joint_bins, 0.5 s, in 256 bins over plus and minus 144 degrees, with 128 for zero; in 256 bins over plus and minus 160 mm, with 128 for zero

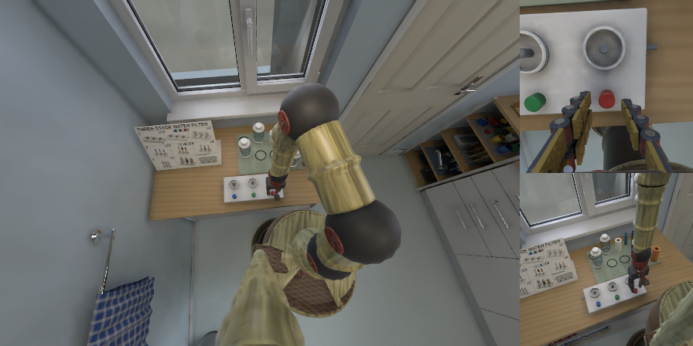R joints -34 15 52 113 3 0 14, 303 182 98, 0 0 -100, 28 -96 0, 40. Torso joints 395. Camera 32 207 1060, 35 7 -93, 20 -98 0

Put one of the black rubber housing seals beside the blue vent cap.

127 125 122 124 125 141 133 38 128
